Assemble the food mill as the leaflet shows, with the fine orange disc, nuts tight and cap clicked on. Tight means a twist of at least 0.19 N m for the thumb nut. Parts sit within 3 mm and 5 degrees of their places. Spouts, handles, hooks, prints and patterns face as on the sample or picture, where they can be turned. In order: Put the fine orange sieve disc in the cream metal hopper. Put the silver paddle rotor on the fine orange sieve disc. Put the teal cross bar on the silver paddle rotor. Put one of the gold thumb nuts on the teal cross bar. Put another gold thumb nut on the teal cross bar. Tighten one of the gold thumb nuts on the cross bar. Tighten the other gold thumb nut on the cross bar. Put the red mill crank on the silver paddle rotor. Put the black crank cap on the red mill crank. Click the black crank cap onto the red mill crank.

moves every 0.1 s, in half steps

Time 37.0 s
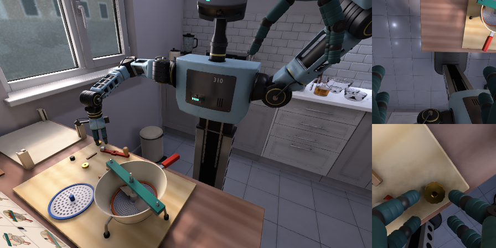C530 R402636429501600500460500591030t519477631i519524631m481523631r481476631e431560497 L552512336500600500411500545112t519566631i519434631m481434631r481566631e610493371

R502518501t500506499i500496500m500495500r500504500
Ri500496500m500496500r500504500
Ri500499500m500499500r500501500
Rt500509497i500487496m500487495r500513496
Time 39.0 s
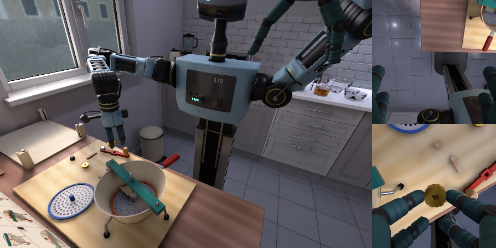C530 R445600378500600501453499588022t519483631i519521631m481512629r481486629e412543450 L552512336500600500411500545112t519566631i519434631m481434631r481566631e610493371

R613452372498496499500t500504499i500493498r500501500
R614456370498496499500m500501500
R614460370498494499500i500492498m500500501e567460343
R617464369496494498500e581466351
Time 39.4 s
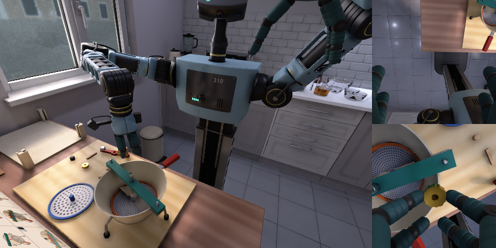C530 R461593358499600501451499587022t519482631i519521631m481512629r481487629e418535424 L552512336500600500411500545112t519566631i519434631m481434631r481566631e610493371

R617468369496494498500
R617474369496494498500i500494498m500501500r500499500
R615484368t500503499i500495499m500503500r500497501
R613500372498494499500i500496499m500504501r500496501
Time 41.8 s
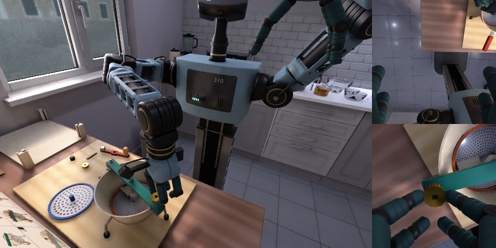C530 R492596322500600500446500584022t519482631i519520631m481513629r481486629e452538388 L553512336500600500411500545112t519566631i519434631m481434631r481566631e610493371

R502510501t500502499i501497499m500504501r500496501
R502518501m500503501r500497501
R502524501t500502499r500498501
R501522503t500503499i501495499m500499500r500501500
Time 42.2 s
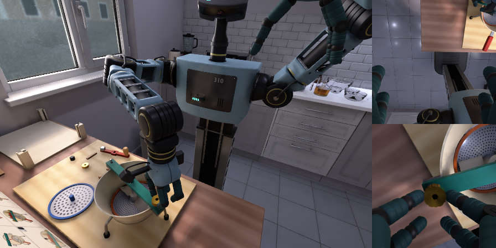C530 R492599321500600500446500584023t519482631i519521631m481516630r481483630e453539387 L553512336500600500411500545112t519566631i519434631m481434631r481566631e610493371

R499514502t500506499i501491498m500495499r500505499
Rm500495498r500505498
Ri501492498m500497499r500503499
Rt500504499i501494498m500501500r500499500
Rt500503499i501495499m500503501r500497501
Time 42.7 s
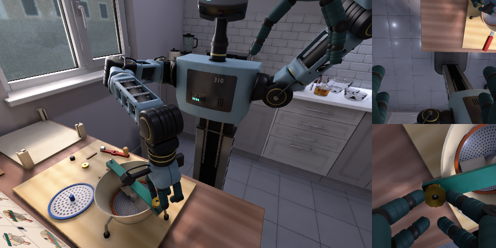C530 R492600321500600500446500584022t519483631i519521631m481513629r481486629e453540387 L553512336500600500411500545112t519566631i519434631m481434631r481566631e610493371

Rt500502499i501496499
Rt500501499i500498499m500501500r500499500 L504508502500496500500t500489500i500511500m500511500r500489500
R499500502500504500500t500501500i500499500m500498500r500502500 L514528498500488500500t500488500i500512500m500512500r500488500
R499498502500506500500t500498500i500502500m500500499r500500499 L530550495500478500500t500489500i500511500m500511500r500489500
Rt500496500i500504500m500503500r500497500 L543572491500468500500t500489500i500511500m500511500r500489500
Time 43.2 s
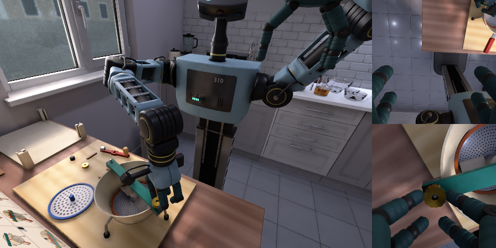C530 R492601321500600500447500585024t519481631i519522631m481513630r481486630e453540387 L555515336500600500408500540094t519554631i519445631m481445631r481555631e613494371

R498488504500504500500t500492500i500508500m500509501r500492501 L551586488500462500500t500489500i500511500m500511500r500489500
R498470504i500505500m500510501r500492501 L554594487500458500500t500489500i500511500m500511500r500489500
R486452515t500496500i500501500m500508501r500493501 L556596488500456500500t500489500i500511500m500511500r500489500
R463442533500502500500t500499500m500505501r500495501 L556598488500456500500t500489500i500511500m500511500r500489500
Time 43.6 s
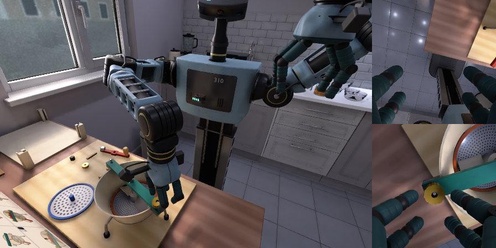C530 R492597321500600500449500586037t519474631i519527631m481522630r481478630e453539388 L563529333500600500402499520068t519541631i519457632m481457632r481543631e624501372

R433446556m500503501 L556598488498456499500t500489500i500511500m500511500r500489500
R404456577500502500500t500501500 L554598487498456499500t500488500i500511500m500511500r500489500
R385472592500502500500e392476586 L554598487499456497500t500495500i500511500m500511500r500488500
R374484601502504501500m500501500r500499500 L555598485501456498500t500495499i500505499m500505499r500495499
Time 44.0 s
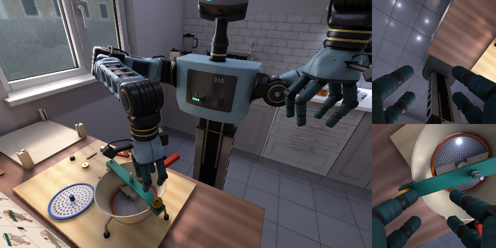C530 R480590330500600499450501586036t519474631i519526631m481525631r481475631e439534397 L572545330499600500400499496042t519528632i519470632m481470632r481530632e633509372

R372498605 L557598486501456498500t500498499
R371506607 L559598486500456500500t500493498i500507498m500507498r500493498
R372514605502502501500 L559598486498456499500t500499500i500503500m500503500r500497500
R371520607502504501500 L557598486499458497500t500495499i500509498m500509498r500491498
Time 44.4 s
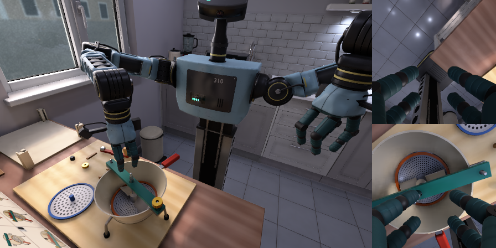C530 R460590346500600499451501587035t519475631i519526631m481525631r481475631e424534414 L581561327499600501404499472032t519523630i519475630m481475630r481524630e642522372

R372526605 L556598488499458497500t500502501i500500501m500500501r500501501
R372534605e447528628 L557598486499458497500
R373540603503502499500 L557598486499456497500i500497501m500497501r500503501
R375548602503502499500 L559598486499456497500
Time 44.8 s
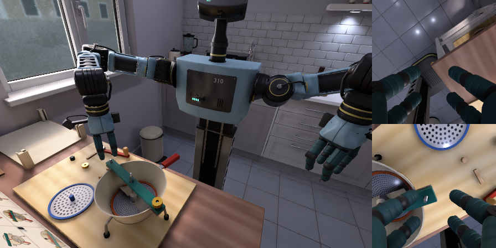C530 R440595362500600499453501588035t519475631i519526631m481525631r481474631e414539434 L589576325499600501413499451033t519525631i519476631m481476631r481524631e646529376

R376554600502504501500 L561598486499454497500
R380564598 L562598485498456499500
R383574595 L562598485498454499500
R391586590502502501500 L563598483498456499500
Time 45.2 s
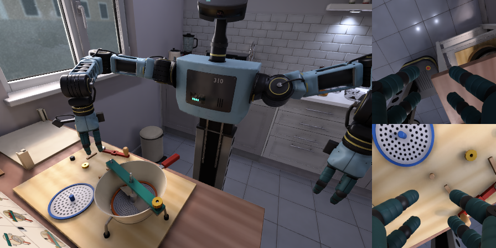C530 R422604376500600499454501589035t519475631i519526631m481525631r481474631e412546453 L598592322499600501427500432034t519525631i519475631m481475631r481525631e647527380

R401600582502502501500 L565598484499454497500
R416614571 L563596483499456497500
R436614555501502503500 L559590486499458497500
R458602537 L552578486498464499500
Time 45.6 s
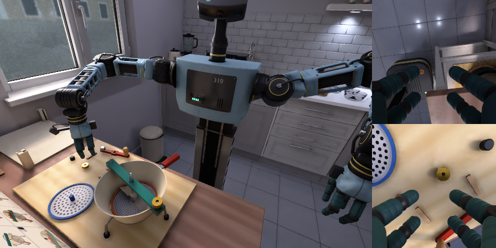C530 R408620387501600500455500589035t519475631i519526631m481525631r481474631e412552463 L607607320499600501445501417034t519525631i519475631m481475631r481525631e647526380

R476576521 L541560490498472499500
R490546511 L525536495
L514518498
hold
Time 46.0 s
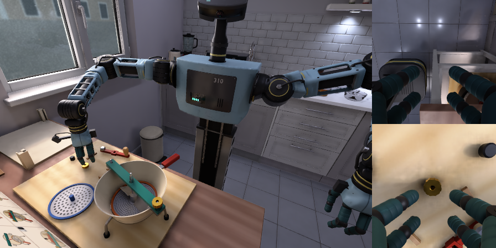C530 R405630390500600500455500589035t519475631i519526631m481525631r481474631e413553463 L612615318499600501455500411034t519525631i519475631m481475631r481525631e647527378

R501502503
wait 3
L501498503
R502498501
R503498499 L501496503
hold
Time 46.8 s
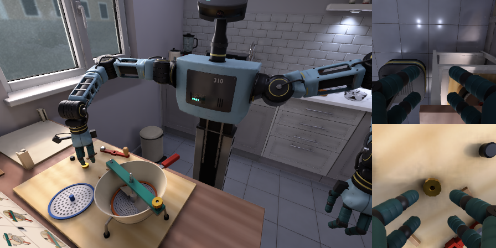C530 R405630390500600500455500589035t519475631i519526631m481525631r481474631e413553463 L612615318500600500455500411034t519525631i519475631m481475631r481525631e647527378

L501498503
hold
R501500503
hold
R501502503 L499498502500498500500
R501516503500498500500 L481494502500492500500
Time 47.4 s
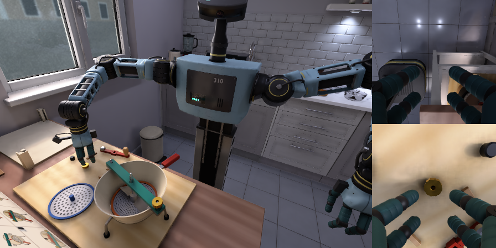C530 R405630390500600500455500589035t519475631i519526631m481525631r481474631e412553463 L612615318500600500455500410034t519525631i519475631m481475631r481525631e647527378

R504532502499494497500e497500489 L460488500500484500500
R504542502e494498486 L428480499500474500500
R502544501t500506500i500495500m500495500r500505500 L404474498500466500500
R499532502500498500500 L384468499500460500500
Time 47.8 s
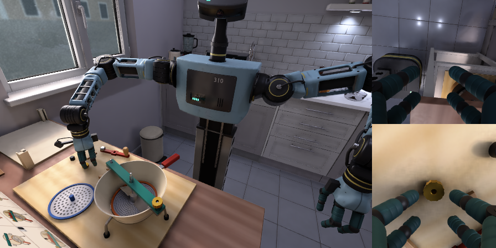C530 R405635390501600500453500588033t519476631i519525631m481525631r481475631e412553461 L603612318500600500466500406034t519525631i519475631m481475631r481525631e646529375

R501520503t500506500i500495500m500495500r500505500 L370466498500454500500
R501510503t500502500i500498500m500499500r500501500 L366464498500452500500
Rt500506498i500491498m500492498r500508498 L364466497499450502500
Rt500512496i500482494m500483494r500517494 L365466496499448502500e426712394
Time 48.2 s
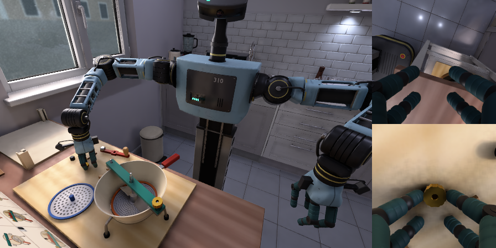C530 R405638390500600500453500588024t519481631i519521631m481519631r481480631e412553460 L583607318501600501489501401034t519525631i519475631m481475631r481525631e645547362

R501500503t500515494i500477491m500479491r500521491 L362464497499446502500e395682394
R502484501500496500500t500512495i500481492m500487494r500513494 L358464496497448501500e374618395
R505464498500486500500t500509497i500485495m500499500r500501500 L352462498498450499500e368560398
R520438483498458499500t500505499i500490497m500505503r500495503 L354462499498450499500e372514407
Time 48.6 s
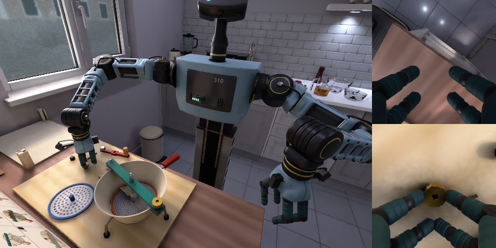C530 R405636389500600500451500587021t519482630i519520631m481506626r481493626e412553461 L561602317500600500518501402034t519525631i519475631m481475631r481525631e628571346

R536420469498424499500t500501500i500496499m500510504r500490504 L357464498498450499500e378484417
R553408453500390500500 L361466498498450499500e382464428
R565404444500368500500 L362470497499450502500e381450439
R570406439500356500500t500503499 L361470496499448502500e384438449
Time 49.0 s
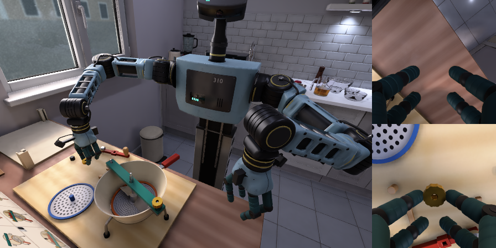C530 R412624383500600500416500554024t519481631i519521631m481515630r481485630e412551458 L539597316501600500543500410034t519525631i519475631m481475631r481525631e609567334

R571408436500352500500t500505498i500493498m500498499r500501499 L360472497499448502500e383430460
R573412437498350499500t500507498i500490497m500495498r500505498 L360474497499448502500e382422471
R573414437498348499500t500508497i500487495m500492497r500507497 L360476497499448502500e377422481
R572418438498348499500t500509497i500486495m500493497r500507497e502476449 L361480496498448504500e372434495
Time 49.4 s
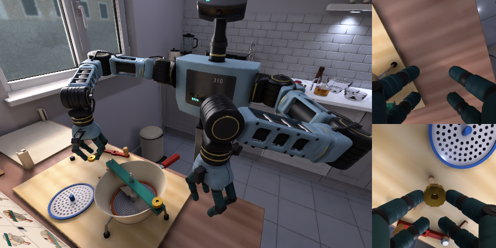C530 R423610373500600500403500477022t519482631i519520631m481512628r481488628e411546449 L517593315501600500566499425034t519525631i519475631m481475631r481525631e590556328

R572422438500348500500t500508497e510468424 L362486497498448504500
R573430437500348500500i500488496m500499500r500501500e514468420 L369494497498450504500
R571438436500352500500t500507498m500501501r500499501e518468417 L377500498498454504500
R564458445500370500500i500489496e519476429 L403514497498464504500
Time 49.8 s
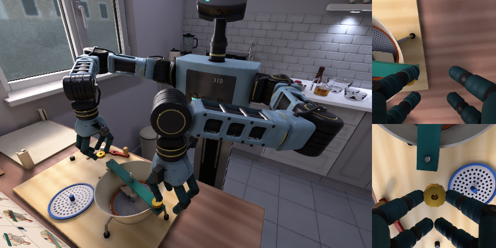C530 R433599363500600500449500414022t519482630i519520631m481508627r481491627e413541437 L496591315502600500584499445034t519525631i519475631m481475631r481525631e569550330

R552478457498396499500m500502501 L427522498498472504500
R536492474498432499500t500506499i500490497r500498501 L457522500
R521498486t500505499i500491497m500502501
Rm500502501r500497501
